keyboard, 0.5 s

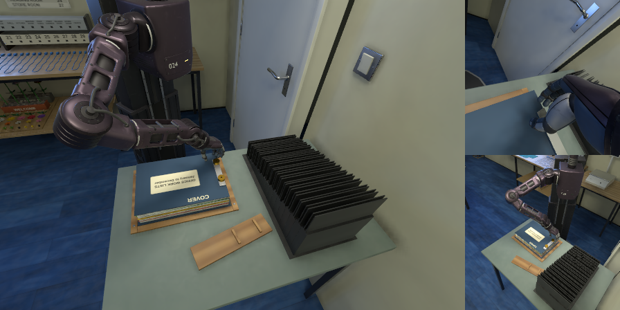R -50 575 584, 0 100 0, 69 0 72, 29, tips 13 18 105, 18 60 106, 3 61 105, -10 61 102, -23 63 92. Base. Camera 660, 4 70 72, 100 -6 0

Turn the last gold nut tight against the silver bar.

> d11 s22 x11 thumb 0 6 -1 index 0 -4 0 middle 0 -3 0 ring 0 -4 0 little 0 -4 0
